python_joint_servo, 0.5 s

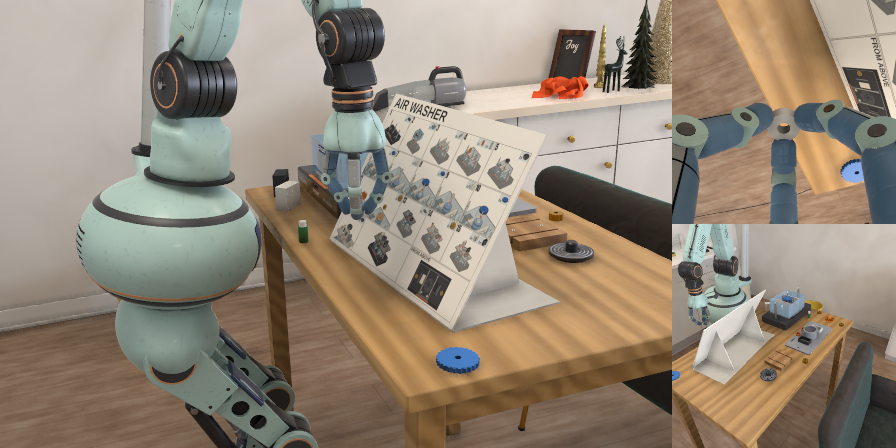R joints 64 13 125 13 38 -22, 154 -348 150, 0 -1 -100, 62 -78 1, 17, tips 0 -17 146, 14 8 146, -15 8 146. Torso joints 259. Base. Camera -182 -1334 496, 28 90 -34, 95 -31 -4
arm.servo_j([1.123, 0.233, 2.173, 0.218, 0.672, -0.391])
arm.gripper.move(0.017)
arm.move_thumb(0.000, -0.017, 0.146)
arm.move_index(0.014, 0.008, 0.146)
arm.move_middle(-0.015, 0.008, 0.146)
torso.move(0.259)
base.move(0.000, 0.000, 0.000)

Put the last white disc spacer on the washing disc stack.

arm.servo_j([0.905, -0.038, 2.311, 0.168, 0.779, -0.122])
arm.gripper.move(0.003)
arm.move_thumb(0.000, -0.013, 0.145)
arm.move_index(0.009, 0.005, 0.144)
arm.move_middle(-0.010, 0.006, 0.143)
